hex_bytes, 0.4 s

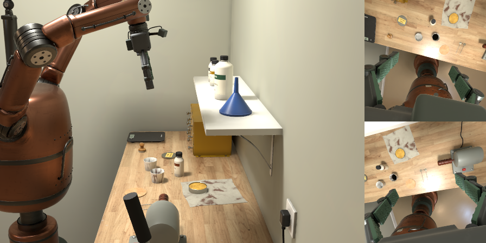R -115 291 1454, 18 98 4, 8 3 -100, 131. L -182 228 1847, 8 100 1, 2 1 -100, 121. Camera 811, 0 28 96, 100 1 0

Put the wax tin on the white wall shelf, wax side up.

83C722C9A8EBAD06ED1C285777AB297EF94B7F836E
